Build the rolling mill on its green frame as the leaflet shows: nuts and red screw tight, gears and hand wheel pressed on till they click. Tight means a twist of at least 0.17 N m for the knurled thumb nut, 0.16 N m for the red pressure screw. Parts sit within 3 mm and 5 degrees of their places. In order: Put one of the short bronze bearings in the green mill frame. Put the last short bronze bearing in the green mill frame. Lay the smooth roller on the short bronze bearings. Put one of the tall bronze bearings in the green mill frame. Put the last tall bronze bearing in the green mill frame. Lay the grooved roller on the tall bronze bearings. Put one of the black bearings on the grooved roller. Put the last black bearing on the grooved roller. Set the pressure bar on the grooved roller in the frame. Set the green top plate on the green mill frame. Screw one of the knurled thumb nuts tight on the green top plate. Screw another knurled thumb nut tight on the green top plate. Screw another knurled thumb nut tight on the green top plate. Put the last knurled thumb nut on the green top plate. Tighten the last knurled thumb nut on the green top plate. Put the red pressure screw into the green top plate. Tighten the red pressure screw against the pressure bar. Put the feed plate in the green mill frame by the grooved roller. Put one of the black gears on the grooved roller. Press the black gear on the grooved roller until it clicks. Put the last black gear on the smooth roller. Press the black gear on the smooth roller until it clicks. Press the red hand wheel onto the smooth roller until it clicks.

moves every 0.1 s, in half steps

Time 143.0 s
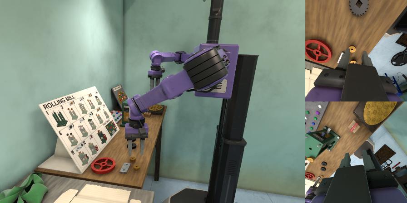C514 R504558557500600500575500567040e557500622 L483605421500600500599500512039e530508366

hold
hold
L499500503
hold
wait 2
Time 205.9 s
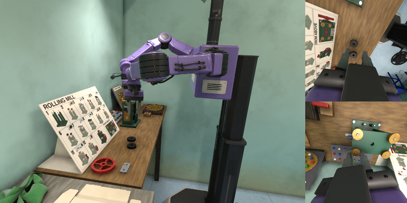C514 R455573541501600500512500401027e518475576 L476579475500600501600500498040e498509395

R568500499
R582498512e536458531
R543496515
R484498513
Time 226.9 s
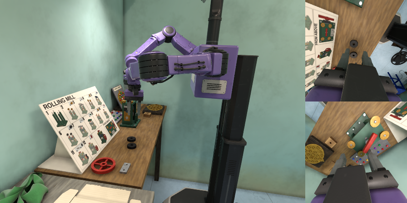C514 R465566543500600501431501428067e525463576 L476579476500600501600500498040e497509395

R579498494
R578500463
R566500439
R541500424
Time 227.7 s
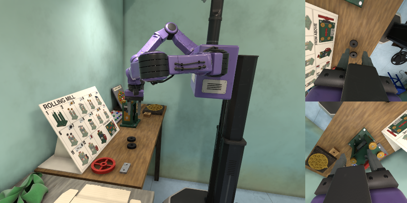C514 R474566529501600501430501428066e526459570 L476578476500600501600500498040e497509395

R421500519e471534492
R429500548
R444500570
R471500578
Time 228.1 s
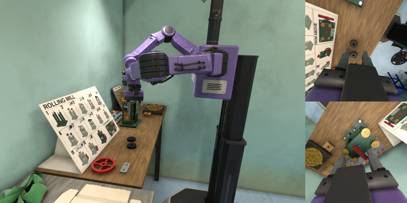C514 R463566535501600501431501428067e523464570 L476579475500600501600500498040e497509395

R502500575
R535500555
R560500532
R577500499
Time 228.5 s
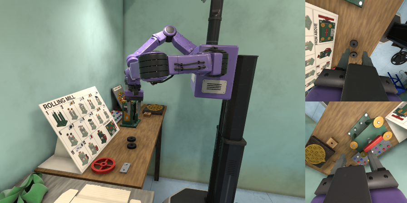C514 R468566544500600501431501428067e526462577 L476579476500600501600500498040e497509395

R580500468
R570500442e515470473
R548500425
R516500422
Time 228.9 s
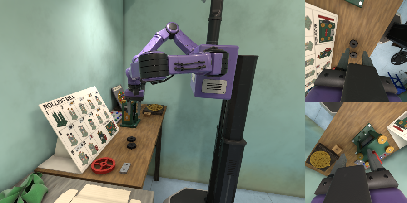C514 R478566537500600501430501428067e529458574 L476578476500600500600500498040e497509395

R485502431
R456502455
R434502481
R423500513
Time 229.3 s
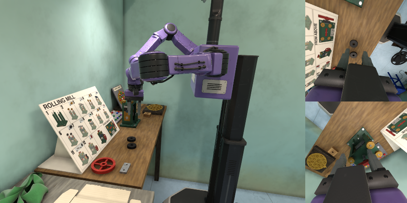C514 R472567529501600501431501428066e525460569 L476578476500600500600500498040e497509395

R424500541
R440500565
R458500573
R472502539
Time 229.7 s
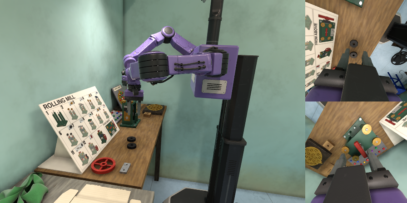C514 R463567537501600501431501428067e522465572 L476579475500600501600500498040e497509395

R479500496
R499500453e490500465
R517500435
R524500447
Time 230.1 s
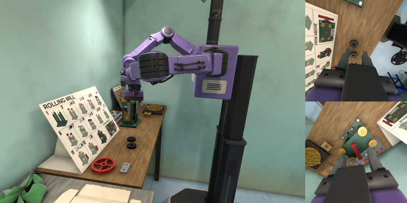C514 R462567532501600501431501428067e521465569 L476579475500600501600500498040e497509395

hold
hold
R504500499
hold
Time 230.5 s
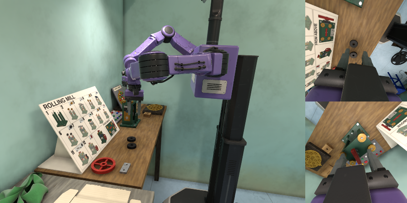C514 R464567530500600501431501428067e522464567 L476578476500600500600500498040e497509395

hold
hold
hold
R501500502500500500460
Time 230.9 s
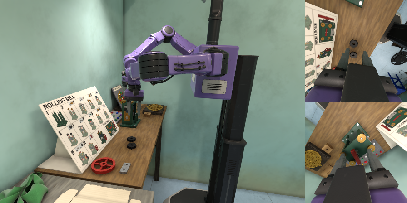C514 R464567529500600501431501428067e522464567 L476578475500600501600500498040e497509395

R500500500500500500460
R500500500500500500460
R500500500500500500463
hold
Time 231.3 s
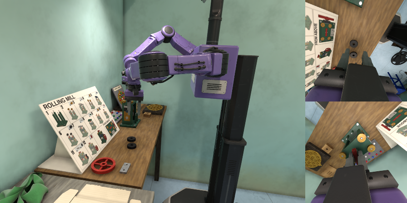C514 R464567529500600501431501428015e522464567 L476579476500600501600500498040e497509395

hold
R500500500500514500500
R500500500500538500500
R500500500500560500500
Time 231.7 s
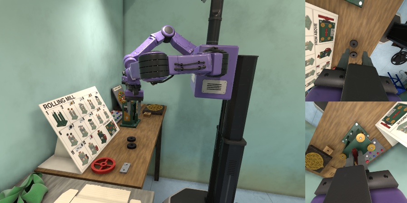C514 R464567529500600501424501435015e522464567 L476578476500600501600500498040e497509395

R500500500500574500500
R500500500500580500500
R500500500500582500500e505486474
R500500500501574502500
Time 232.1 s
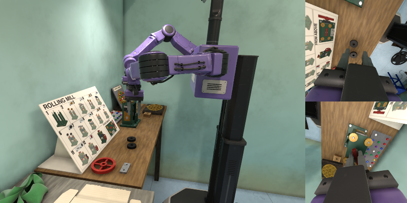C514 R464567529501600500404501473015e522463565 L476578476500600500600500498040e497509395

R500500500503560501500
R500500500503546501500
R500500500500536500500
R500500500500532500500
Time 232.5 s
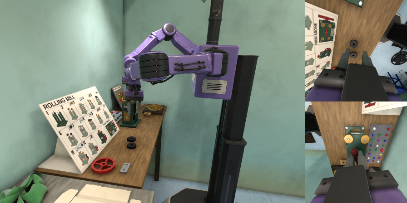C514 R464567529500600501400500498015e522461561 L476578476500600501600500498040e497509395

R500500500500530500500
R502500499500528500500
R502500499500522500500
R500500500500498500500
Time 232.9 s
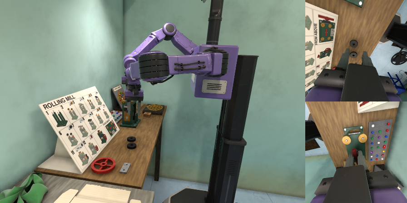C514 R464567529500600501401500511015e523461560 L476579476500600501600500498040e497509395

hold
hold
hold
hold
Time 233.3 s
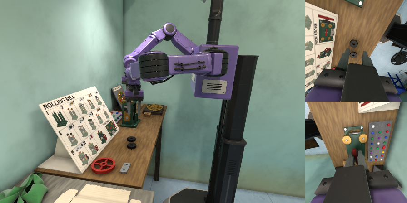C514 R464567529500600501400500508015e523461561 L476578476500600501600500498040e497509395

R500500500500508500500
R500500500500518500500
R500500500500520500500
hold
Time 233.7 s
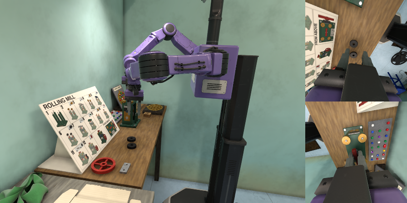C514 R464567529500600501401500513015e523461560 L476578476500600501600500498040e497509395

hold
hold
hold
R500500500500512500500
R500500500500518500500
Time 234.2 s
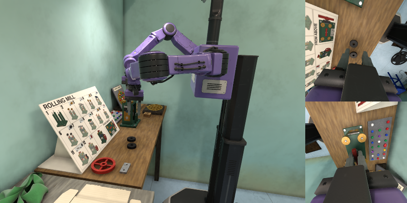C514 R464567529500600501401500517015e523461560 L476578476500600501600500498040e497509395

R500500500500518500500
hold
hold
hold
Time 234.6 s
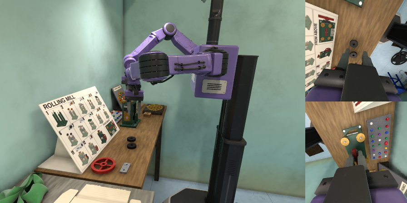C514 R464567529500600501403500523015e523461559 L476578476500600501600500498040e497509395

hold
R500500500500508500500
R500500500500512500500
R500500500500512500500
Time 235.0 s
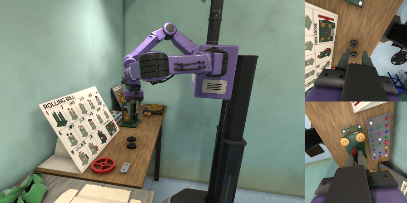C514 R464567529500600501403500525015e523461559 L476578476500600501600500498040e497509395

hold
hold
R500500500500504500500
hold
hold
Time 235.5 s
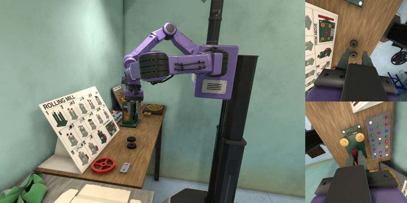C514 R464567529500600501404500528015e523461559 L476578476500600501600500498040e497509395

R500500500500508500500
R500500500500512500500
R500500500500512500500
hold
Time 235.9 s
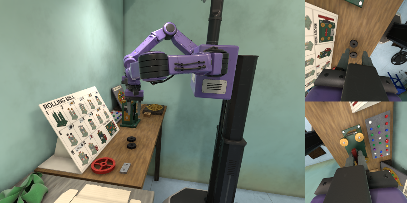C514 R464567529500600501405500531015e523461559 L476578476500600501600500498040e497509395

hold
R500500500500508500500
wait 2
R500500500500502500540 L509500501500496500500
R500496500500498500540 L516502498502492499503
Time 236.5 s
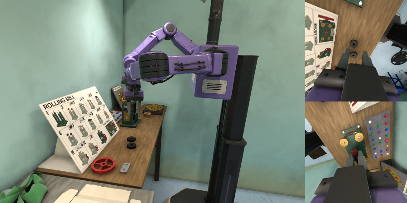C514 R464567529500600501405500532027e523460559 L476578476500600501600500498040e497509395

R501480502500496500537 L517506484504482500500
R503462512 L511512463507474501506
R508456548 L507522431510456504500
R516462588e536470552 L506532403515440505507e581514401
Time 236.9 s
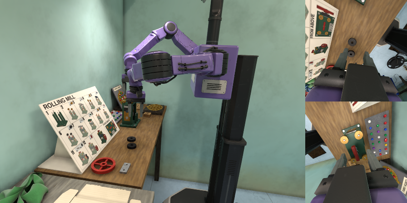C514 R464564530500600501405500530064e525458561 L478580473500600503600500507049e501509390

R521476623e541474570 L506538381517428506500e607514386
R524484641e542480578 L505540373520422507506e625512388
R527490649e544486584 L503542367519420510500
R528492652e546492583 L502542366518420512504
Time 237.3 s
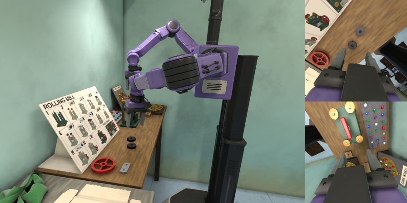C514 R467559551500600500405500530064e531455573 L479586452492599512587501549062e519511372

R528494652e546496578 L503542361516420513500
R526494647500500500500e544500573 L503540361515420516504
R523496627e537504561 L502540359513420516500
R518496598e529504545 L502542359511420517503
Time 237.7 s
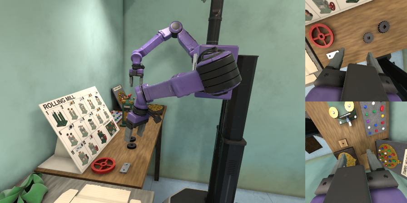C514 R471559572500600500405500530064e539454585 L479592433480597515563501578070e540509362

R512498562 L501544362509422518500
L502548370509426518500
L502552402507446512500
R499500503 L502552439504466509500
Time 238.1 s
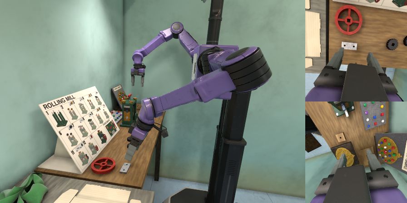C514 R473558582500600500405500530064e541455588 L479600410465593508522500598073e554506359

L500540474
hold
L501510497500498500500
hold
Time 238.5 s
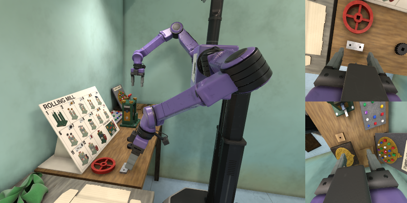C514 R472558582500600500405500530064e541455588 L479605407463593506515499599073e553507359

L502500499
hold
hold
hold
hold
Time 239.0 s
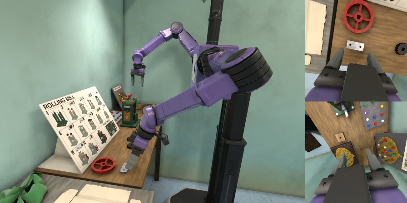C514 R472558582500600500405500530064e541455588 L479605407463593506515499599073e553507359

hold
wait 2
L491506499500502500500
L482512498500504500500
L473518498498506501500
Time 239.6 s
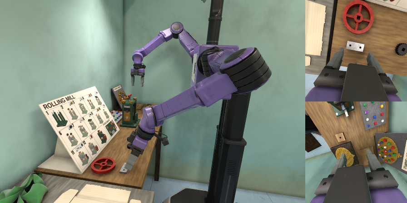C514 R473558582500600500405500530064e541455588 L478606407463593506516499599073e552507360

L469522497498506501500
L475526497
L485528500500504500500
L494522500
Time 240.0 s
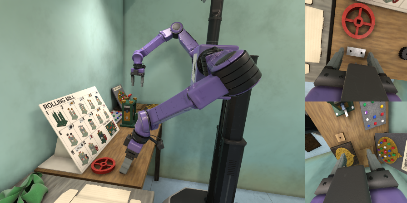C514 R472558582500600500405500530064e541455588 L474610407463593507518500598073e547509360

hold
hold
hold
hold
L500500500500500500473
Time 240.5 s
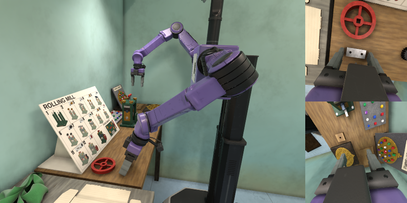C514 R473558582500600500405500530064e541455588 L474612407463593507519500598073e546509361

hold
hold
hold
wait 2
L500480500
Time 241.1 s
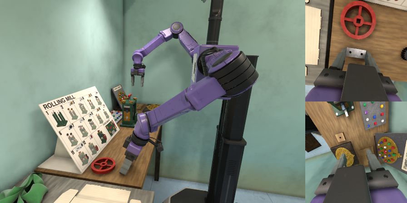C514 R473558582500600500405500530064e541455588 L474612407463593507519500598059e546509361

L499462507
L495448536
L493448574
L488458610
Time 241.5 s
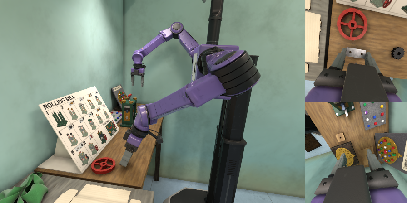C514 R473558582500600500405500530064e541455588 L473604413463593507519500598059e547509360

L485468631
L483476642
L485480646
L485480646e386530559
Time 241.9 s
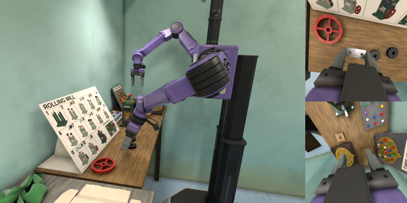C514 R472558582500600500405500530064e541455588 L470601435464593507519500598059e532512365

L486480648
L486482648
L486480648
L488480649e396522602
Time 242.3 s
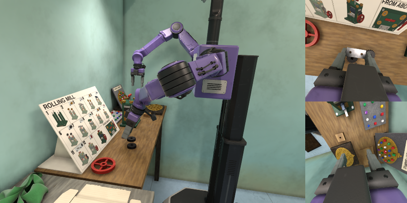C514 R472558582500600500405500530064e541455588 L468598457464593507519500598059e514516377

L492478647e406520609
L501478648e415520616
L511478646e424516623
L522476646e434512625
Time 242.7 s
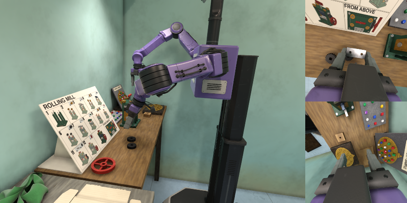C514 R472558582500600500405500530064e541455588 L467595478463593507519500598059e499519394

L531474643501498502500e443506628
L541472641e455508630
L547472639e465504633
L553472638e473502633
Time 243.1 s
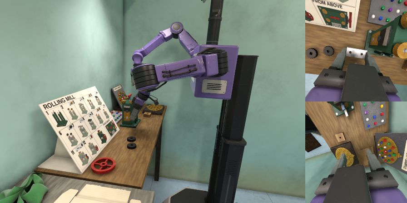C514 R472558582500600500405500530064e541455588 L474591502463593506518501598059e491520415

L554474636502500499500e483498636
L547476628e493498628
L537480614e501496616
L514492583e505504584
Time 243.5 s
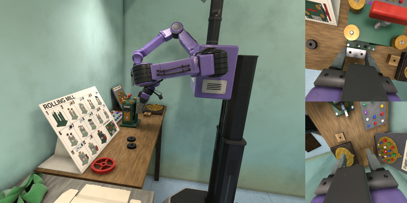C514 R473558582500600500405500530064e541455588 L481588522463593506518500598059e489520435

L488502552e506508547
L471512524e505512524
L464514512e504512509
L472510505
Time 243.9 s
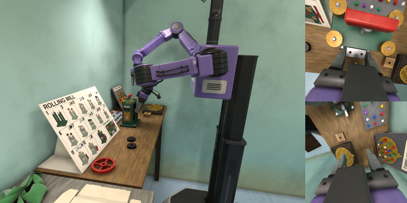C514 R472558582500600500405500530064e541455588 L477589527463593507518500598059e490521441

hold
hold
L500500500
hold
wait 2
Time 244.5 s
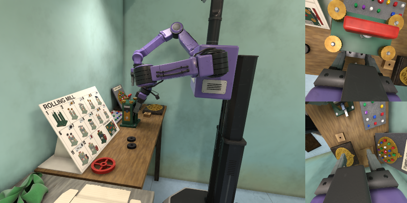C514 R472558582500600500405500530064e541455588 L475590527463593507518500598059e490522441

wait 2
L500500500498498501500
L501500502497496499500
hold
L501502502
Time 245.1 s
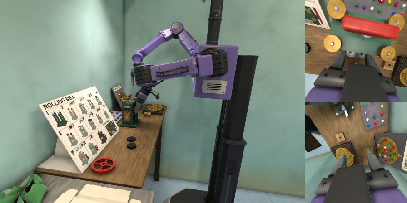C514 R472558582500600500405500530064e541455588 L476590528464593506516501599059e490522442

L501504502
L502506499
L502506499
L500508500
